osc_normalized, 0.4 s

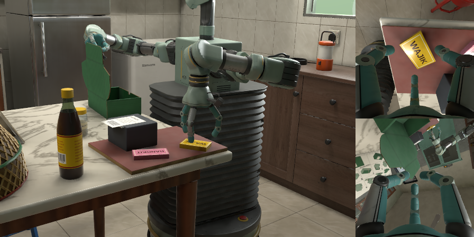R 429 -245 225, 23 95 -19, -49 29 82, 26, tips 0 -21 147, 18 10 147, -18 10 147. L 371 508 54, 0 0 -100, 77 64 0, 91, tips 0 54 147, 47 -27 146, -46 -27 146. Base. Camera 1028 1561 453, -47 -84 -27, -88 48 2

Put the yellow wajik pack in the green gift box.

[0.000, 0.000, 0.000, 0.000, 0.000, 0.000, 0.64, 0.000, 0.000, 0.000, 0.000, 0.000, 0.000, 0.000, 0.000, 0.000, -0.002, 0.003, -0.120, 0.000, 0.000, 0.000, -0.29, 0.000, 0.000, 0.000, 0.000, 0.000, 0.000, 0.000, 0.000, 0.000, 0.000, 0.000, 0.000]
